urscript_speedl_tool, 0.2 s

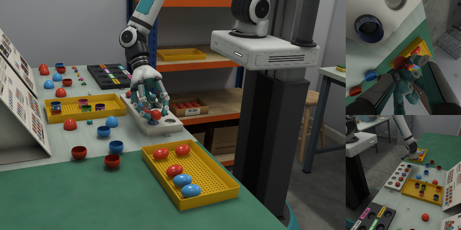R -32 430 1030, 34 75 -57, 17 -64 -75, 20, tips 0 29 98, 23 -9 149, 5 -12 114, -6 -11 115, -22 -6 148. Camera 527, 2 39 92, 100 -5 0

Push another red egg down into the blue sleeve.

speedl(in_tool([0.020, -0.093, -0.080, -0.52, 0.05, -0.42]), a=5)
rq_move(219)
set_thumb([0.000, 0.000, 0.000])
set_index([0.000, 0.000, 0.000])
set_middle([0.000, 0.000, 0.000])
set_ring([0.000, 0.000, 0.000])
set_little([0.000, 0.000, 0.000])
